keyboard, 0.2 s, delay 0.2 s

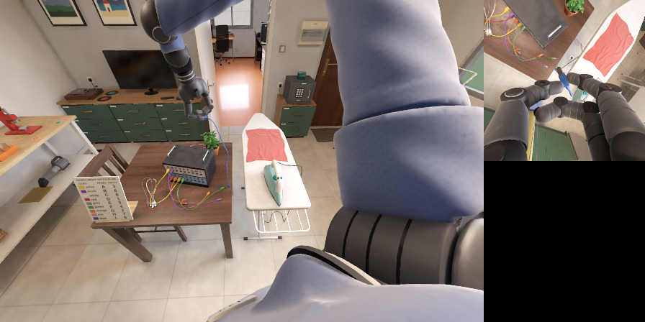R -165 375 679, 15 96 24, 80 -26 55, 0, tips 0 -13 166, 15 12 176, -15 -25 119. Base. Camera 1736, 0 69 72, 100 0 0

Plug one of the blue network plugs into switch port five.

> d1
